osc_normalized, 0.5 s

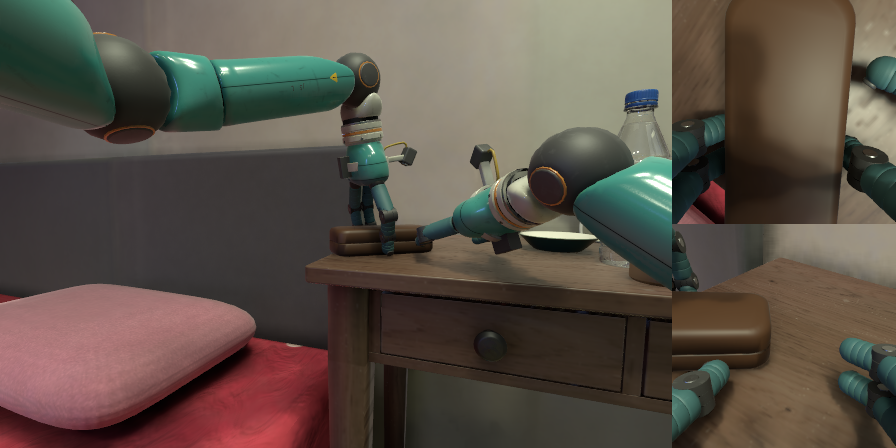R 708 58 791, 82 46 -34, 52 -84 13, 69, tips 0 -44 145, 12 43 146, -12 43 146. L 703 168 782, 18 -10 -98, -80 -60 -8, 61, tips 0 40 146, 12 -38 147, -12 -38 147. Camera 170 33 853, 93 36 -9, 36 -93 0

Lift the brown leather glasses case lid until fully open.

[0.045, 0.027, -0.067, 0.000, 0.000, 0.000, -0.11, 0.000, 0.000, 0.000, 0.000, 0.000, 0.000, 0.000, 0.000, 0.000, -0.006, -0.006, -0.033, 0.000, 0.000, 0.000, 0.32, 0.000, -0.178, -0.049, 0.000, 0.149, -0.029, 0.000, 0.145, -0.030]
